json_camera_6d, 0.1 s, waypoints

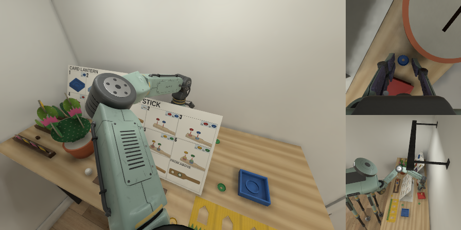R 13 56 757, -11 82 57, -19 -58 79, 42. Base. Camera 543, 0 -78 -62
{"arm": {"position": [0.013, 0.056, 0.757], "rotation": [-0.976, 0.022, -0.219, -0.191, -0.577, 0.794], "gripper": 0.042}, "base": [0.000, 0.000, 0.000]}

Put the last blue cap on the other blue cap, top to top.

{"arm": {"position": [0.013, 0.060, 0.760], "rotation": [-0.975, 0.023, -0.220, -0.192, -0.579, 0.792], "gripper": 0.042}, "base": [0.000, 0.000, 0.000]}
